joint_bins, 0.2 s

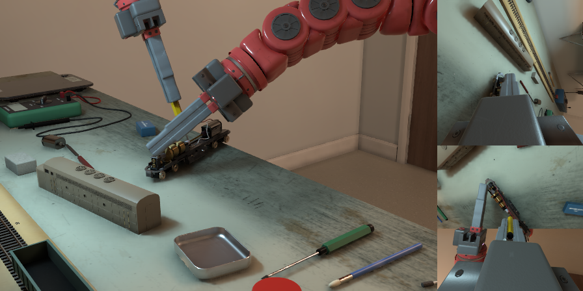R joints 34 34 -13 -13 23 -21 -5, 589 -250 950, -15 29 -94, -31 -92 -23, 10. L joints -29 9 -9 15 -47 -13 110, 654 -185 899, 79 -22 -57, 43 -45 78, 0. Torso joints 830. Camera 991 447 1140, -54 -78 -32, -82 58 -3

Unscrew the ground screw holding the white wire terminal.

128 125 130 133 122 123 132 2 128 128 128 128 128 128 128 0 128
